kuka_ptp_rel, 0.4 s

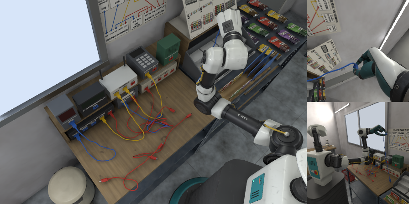R joints 69 23 112 -52 -95 -33, 354 -513 1400, -13 -89 -44, 64 -42 64, 4, tips 15 33 124, 16 60 125, 7 45 63, -10 43 56, -22 42 51. Torso joints 332. Base. Camera 398 256 1967, 14 -49 -86, -94 -35 5

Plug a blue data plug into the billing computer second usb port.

PTP_REL {A1 7.27, A2 -14.17, A3 -2.20, A4 -13.01, A5 3.34, A6 -7.57}
GRIP(0.0)
